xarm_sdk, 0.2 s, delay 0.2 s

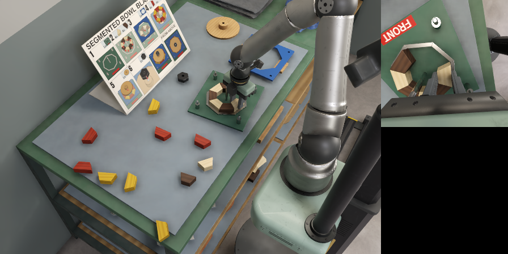R 375 -151 48, 0 0 -100, -97 26 0, 29. Camera -18 739 1162, 34 -50 -80, -84 -55 -1
arm.set_servo_cartesian([375.3, -151.1, 47.6, 180.0, -0.1, -104.8])
arm.set_gripper_position(222)

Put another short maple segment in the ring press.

arm.set_servo_cartesian([374.6, -150.3, 43.1, 180.0, -0.2, -104.8])
arm.set_gripper_position(137)
